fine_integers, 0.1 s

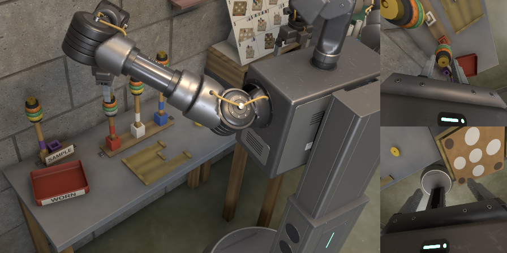R 357 -199 1045, 0 0 -100, 0 -100 0, 110. L 505 420 977, 0 1 -100, -83 56 0, 39. Base. Camera -554 767 1850, 62 -39 -68, -49 -87 6
35748,-19931,104542,31410,3,-14,11000,50508,42020,97651,-14740,27714,76,3946,0,0,0

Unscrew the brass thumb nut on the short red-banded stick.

35764,-19920,104583,31409,3,8,11000,50529,42041,97706,-13853,28160,-2,3946,11,0,0
